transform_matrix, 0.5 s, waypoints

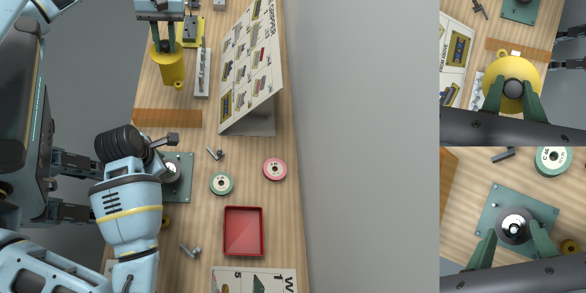R 397 -114 104, 28 11 -95, 38 -93 1, 50. L 449 159 254, -7 -34 -94, -98 20 0, 27. Camera 480 -383 777, 10 40 -91, 98 -18 3
right matrix: 0.882 0.379 0.279 0.397 0.363 -0.925 0.107 -0.114 0.299 0.007 -0.954 0.104; gripper: 0.050
left matrix: -0.185 -0.980 -0.069 0.449 -0.920 0.197 -0.340 0.159 0.347 0.001 -0.938 0.254; gripper: 0.027

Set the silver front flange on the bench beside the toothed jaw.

right matrix: 0.881 0.381 0.280 0.396 0.365 -0.925 0.108 -0.115 0.300 0.007 -0.954 0.082
left matrix: -0.185 -0.980 -0.068 0.449 -0.920 0.197 -0.340 0.159 0.347 0.000 -0.938 0.255; gripper: 0.000
